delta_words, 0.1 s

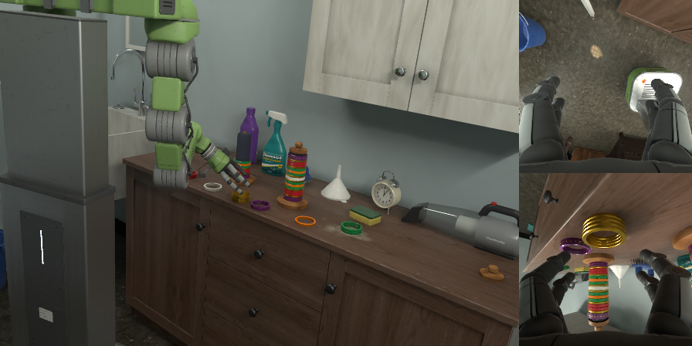R -13 577 1638, 76 65 10, -13 0 99, 100, tips 18 -58 147, 18 58 147, -18 58 146, -18 -58 147. L -727 588 1770, 0 100 0, 92 0 -39, 126, tips 18 74 147, 18 -74 147, -18 -74 147, -18 74 147. Base. Camera 646, 3 31 95, 100 -9 0

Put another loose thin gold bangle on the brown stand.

R right 3 down 5 away 1 close 7t500506500i500495500m500494500r500505500 L right 0 tipaway 0 B500500500
